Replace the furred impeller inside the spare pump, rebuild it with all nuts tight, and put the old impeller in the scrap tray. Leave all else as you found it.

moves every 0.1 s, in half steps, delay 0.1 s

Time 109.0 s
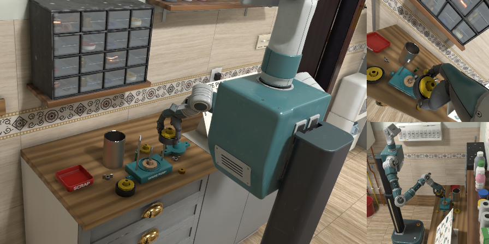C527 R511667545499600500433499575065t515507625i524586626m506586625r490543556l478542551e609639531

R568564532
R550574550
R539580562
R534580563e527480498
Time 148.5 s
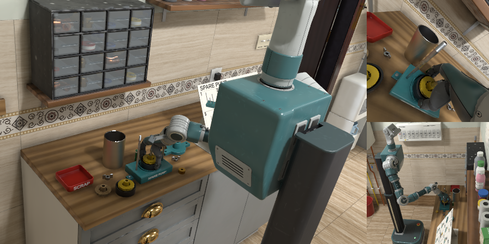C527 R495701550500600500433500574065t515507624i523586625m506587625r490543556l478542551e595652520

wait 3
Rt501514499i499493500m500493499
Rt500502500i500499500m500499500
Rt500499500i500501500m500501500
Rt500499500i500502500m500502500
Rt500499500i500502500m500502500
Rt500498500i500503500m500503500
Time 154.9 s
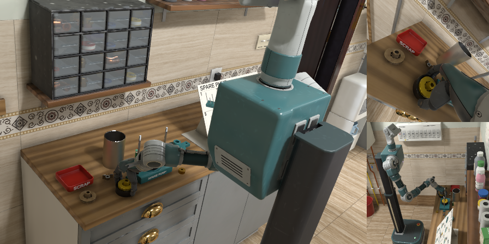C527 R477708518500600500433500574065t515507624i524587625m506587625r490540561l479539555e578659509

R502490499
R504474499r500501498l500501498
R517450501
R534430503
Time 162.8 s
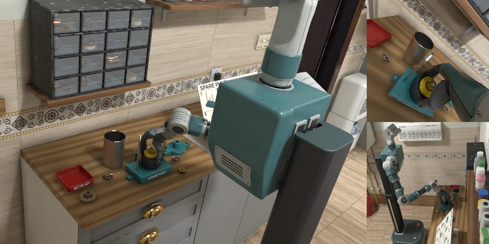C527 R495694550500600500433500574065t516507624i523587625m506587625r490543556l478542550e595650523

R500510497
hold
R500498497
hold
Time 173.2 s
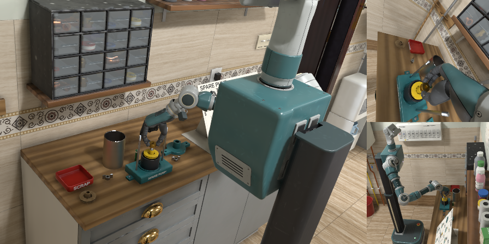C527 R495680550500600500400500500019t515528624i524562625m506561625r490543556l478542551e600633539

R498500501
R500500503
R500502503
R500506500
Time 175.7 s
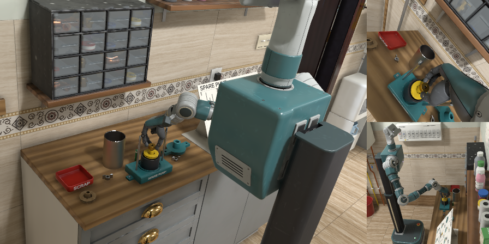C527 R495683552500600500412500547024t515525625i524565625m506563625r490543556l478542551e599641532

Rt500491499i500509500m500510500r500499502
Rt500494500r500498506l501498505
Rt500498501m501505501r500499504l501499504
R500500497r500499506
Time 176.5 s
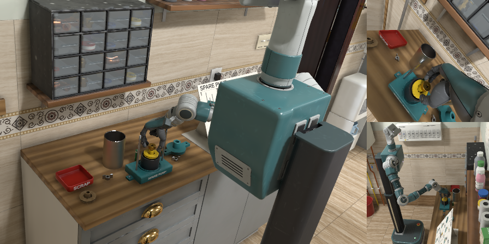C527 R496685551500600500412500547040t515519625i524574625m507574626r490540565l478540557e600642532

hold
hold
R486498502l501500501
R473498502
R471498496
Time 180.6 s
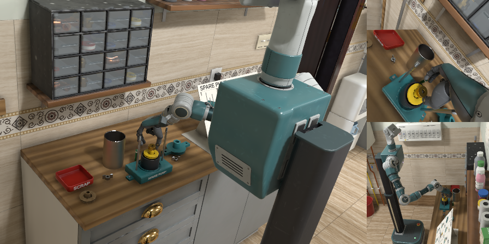C527 R492685554500600500412500547042t508517624i524574625m507574626r490540566l479539559e596642532

R486500480t507500501
R483500489t503504500
R481500495t501506500
R481500503t499506500
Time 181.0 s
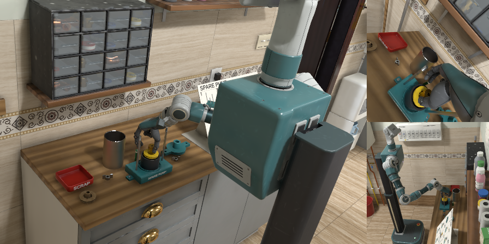C527 R490685551500600500412500547046t517513625i524574625m507574626r490540566l479539559e594644531

R479498510t499508499
R483498517t498510499
R490498522t496511499
R499498524t494509499
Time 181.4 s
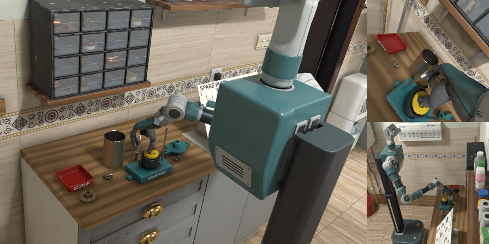C527 R486686552500600499412500547044t520515625i524574625m507574626r490540566l479539559e590644531

R508498522t493506499
R518498519t492502499
R523500512t492498500
R527502501t493493501
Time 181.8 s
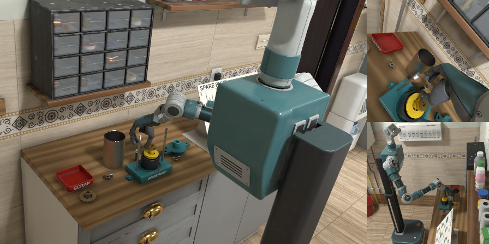C527 R486685556500600500412500547030t517529623i524574625m507574626r490540566l479539559e590643532

R528504492t495489501
R524504482t498487502
R519504476t501485502
R510502471t504488502
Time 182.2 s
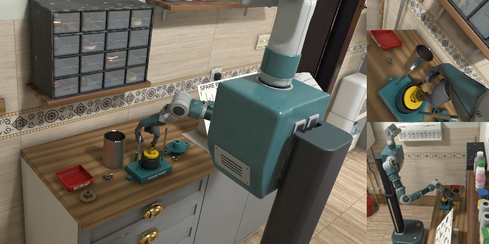C527 R491685557500600500412500547034t508526623i524574625m507574626r490540566l479539559e595642532

R501500473t507492501
R492500475t508496501
R487500482t506500500
R483500489t505503500
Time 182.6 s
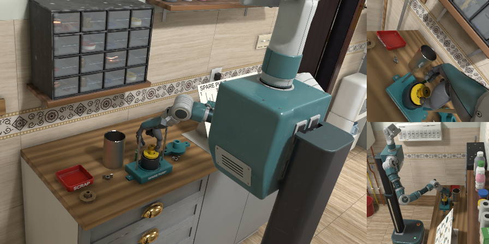C527 R492685552500600500412500547047t512512625i524574625m507574626r490540566l479539559e596643531

R481500495t501506500
R480498501t500508500e481494508
R481498508t499509499e482492510
R486498517t498509499e485494507
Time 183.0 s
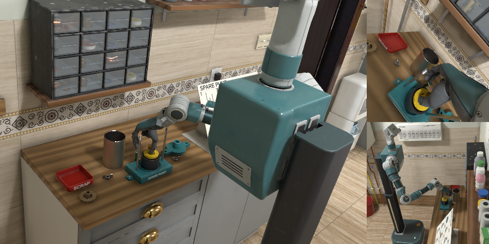C527 R488686551500600500412500547046t517514625i524574625m507574626r490540566l479539559e592644531

R490498522t496509499
R499498524t494508499
R508498522t493505499
R518500519t492502499
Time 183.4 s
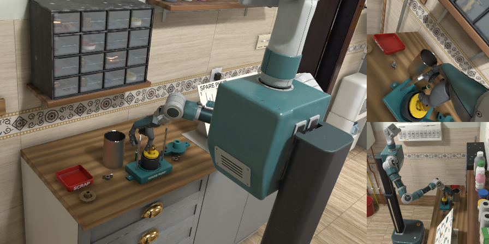C527 R485686554500600500412500547038t520522624i524574625m507574626r490540566l479539559e589643532

R523502512t491498500
R527502501t492493501
R528504492t495489501
R526504484t498487502
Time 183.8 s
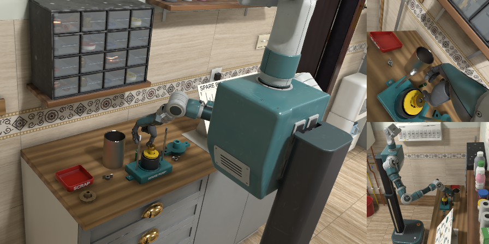C527 R488685557500600500412500547029t512531622i524574625m507574626r490540566l479539559e592642533

R519504476t502486502
R510502471t505488502
R505500472t507492501
R512496477t508496501
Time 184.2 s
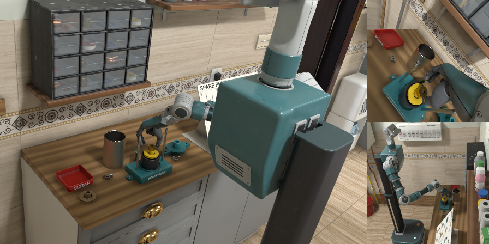C527 R492686554500600500412500547042t508517624i524574625m507574626r490540566l479539559e596642532

R524494485t506501500
R523496494t502505500
R512498495t500506500
hold
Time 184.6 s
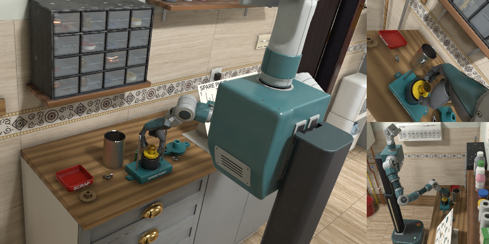C527 R495685551500600500412500547045t516515625i524574625m507574626r490540566l479539559e600642531

hold
hold
R484502500
R473504502
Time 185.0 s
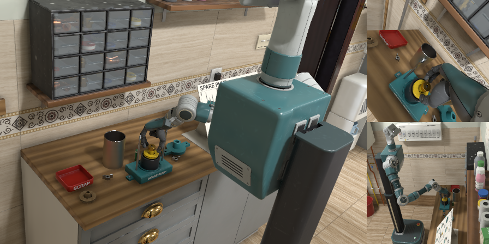C527 R496685551500600500412500547040t515519625i524574625m507574626r490540566l479539559e600642531

R471504496
R478500490
R480500488t501505499
R478500495t501507499
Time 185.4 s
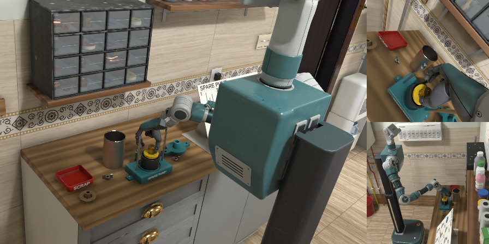C527 R491686551500600500412500547045t515514625i524574625m507574626r490540566l479539559e595643531

R478500502
R479498510t500509499
R484498516t499510499
R490498519t497510499
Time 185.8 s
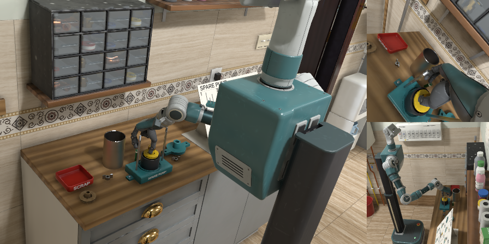C527 R487686551500600500412500547044t518515625i524574625m507574626r490540566l479539559e591644531

R498498523t495507499
R505498522
R514498520t493501500
R520500515t493497500
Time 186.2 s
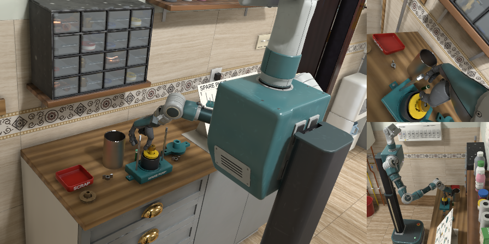C527 R485686554500600500412500547033t519526623i524574625m507574626r490540566l479539559e589643532

R525502505t493493501
R526504497t494489501
R527504488t496486502
R525504479t500483502
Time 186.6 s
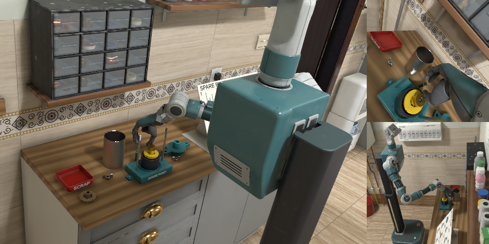C527 R488685557499600500412499547027t511532622i524574625m507574626r490540566l479539559e593642532

R517504473t504483502
R507502471t506488501
R498500473t508493501
R492502478t507499500
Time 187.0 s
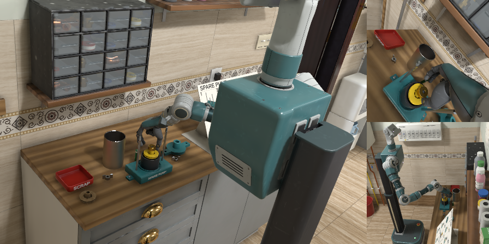C527 R492686554500600500412500547046t510513624i524574625m507574626r490540566l479539559e596643531

R487500485t503504500
R484500490t500507500
R482498497t499507500
R481498503t499507500
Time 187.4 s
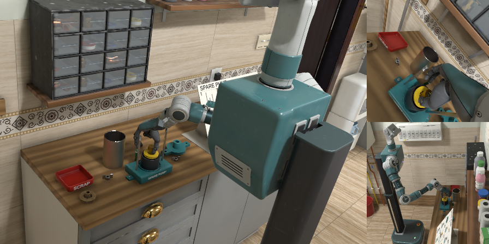C527 R490686550500600500412500547046t516513625i524574625m507574626r490540566l479539559e594644530

R479498510t499509500
R483500517t499510499
R490500522t497511499
R499498524t495510499
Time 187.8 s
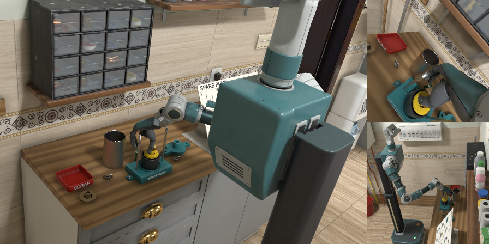C527 R486686551500600499412500547044t519515625i524574625m507574626r490540566l479539559e590644531

R506498523t493508499
R514496522t492505499
R517490530t490501499
R521478532502496499500t488498500
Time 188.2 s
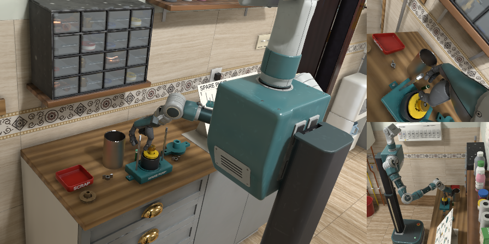C527 R485686554500600499412500547033t522526624i524574625m507574626r490540566l479539559e590643531

R541472489502476499500t491493500
R555468441500456500500t500494501e568466519
R545482439500446500500t504495501e556464521
R520496470500444500500t505499501i499498500m500498500
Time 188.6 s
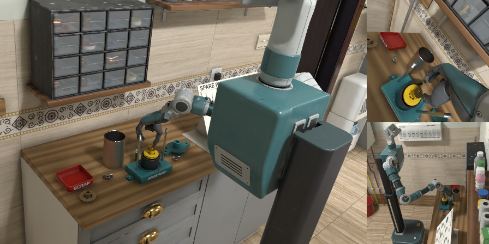C527 R493681554500600500406500534037t510523624i524574625m507574626r490540566l479539559e598639534

R499514496499442498500
R496520501499442498500t501502500i500497500m500497500
R499520498499444498500t501505499m500498499
R502512496500448500500t501510498i500496499m500495498r500500498l500500499
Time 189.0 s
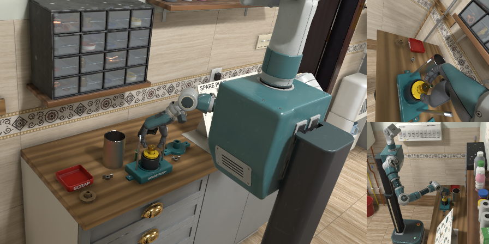C527 R495683551500600500400500495036t514522625i523572625m507572626r490540566l479539559e600634538

R502506496500464500500t501500500i500499500m500499500r499500500l500500501
Rt500499501i500498501m500499501r500500501
Rt500497501i500497501m500497501r500500501
Ri500495500m500495500
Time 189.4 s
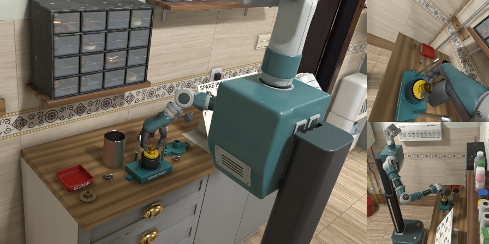C527 R495685550500600500405500470030t515525624i524570625m507570625r490540566l479539560e597632540

Rt500499500i500493500m500495500
Rm500495500
Rt500508499i499497499m500497499r500500499l500500499
Rt501518496i499493497m499494497r500500497l500500497
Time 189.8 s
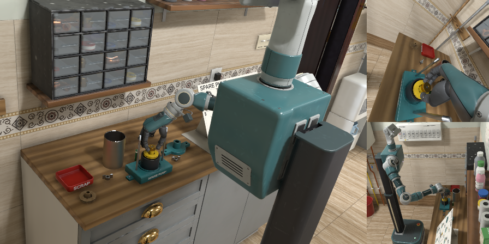C527 R495685550500600500404500470025t515524625i524564626m507564626r490540566l479539560e597632540

Rt502525492i498489496m499490495
R500498497t503525491i498488496m499489495r500500497l501500497
Rt503525491i498486495m500488495r500500497l501501498
Rr500500497l501501498
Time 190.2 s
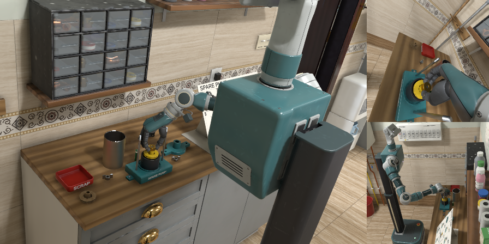C527 R495685550500600500404500470018t515530624i524563625m506563625r490540563l479540557e597633540

Rr500500497l500500498
Rm499488495r500500497l500500498
hold
Rr500501498l500501498
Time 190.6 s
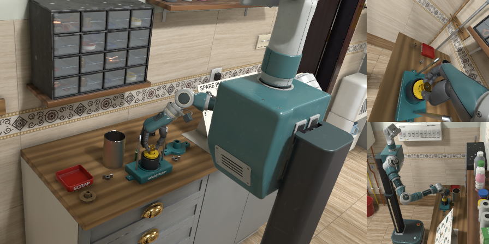C527 R495685550500600500404500471018t515530624i524562625m506563625r490540560l479540554e597633540

hold
hold
Rr500501498l500501498
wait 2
R499498496501514502500r499502499
R499496496501526502500
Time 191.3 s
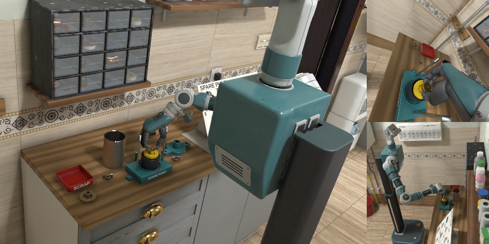C527 R495685550500600500404500470018t515530624i524562625m506562625r490542556l478542551e597633540

R499496496501534502500
R499496496500534500500
R499496498500536500500
R499496498500534500500t508525491
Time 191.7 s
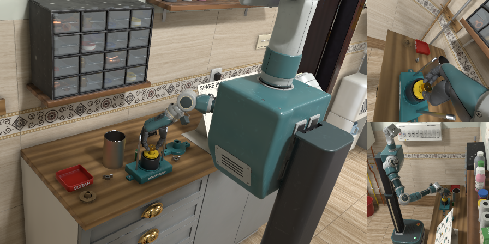C527 R495685550500600500400500490018t512530624i524561625m506563625r490543555l478542550e599634538

R500496497501534502500
R499498496501534502500
R499496496500526500500
R499496498500518500500t509524492
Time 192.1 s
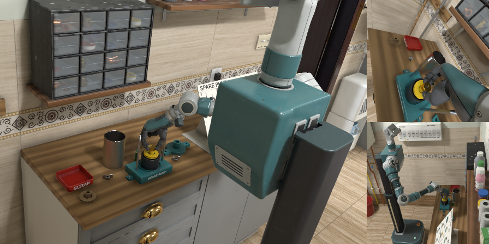C527 R495685550500600500401500514018t512530624i524561625m506563625r490543555l478542550e601636536

R499496498500512500500
R500496497501512502500
R499498498500512500500t510524492i497489496
R499498498502514499500
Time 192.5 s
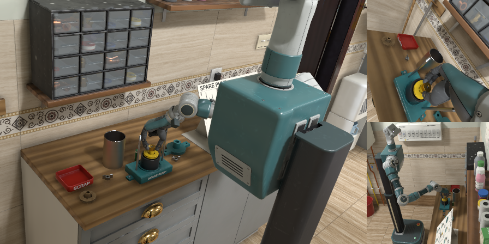C527 R495685550500600500403500524018t512529624i524560625m506563625r490543555l478542550e601638535

R499496498502522499500t511523492i497490496m500489495
R502496499501530502500t507522492i498491497
R502496499501534502500m499488495
R502496499500534500500t505523492i498490497m499487495
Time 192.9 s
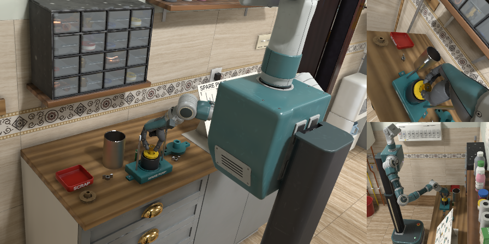C527 R495685550500600500407500537017t516530624i523560624m507564625r490543555l478542550e600640533

R500496500500526500500
R500498500500518500500
R503498500502514499500
R503498500502514499500t507520493i499493497m499487494
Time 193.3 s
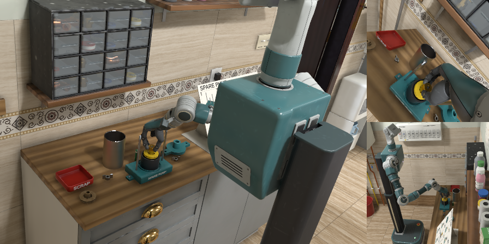C527 R495685550499600500415500553016t515530624i523559625m507564625r490543555l478542550e599643530

R503498500502512499500t507519493
R503498500502512499500t507518494i499494498m499488495
R503498500500512500500
R503498500500512500500t507520493i498493497m498487494
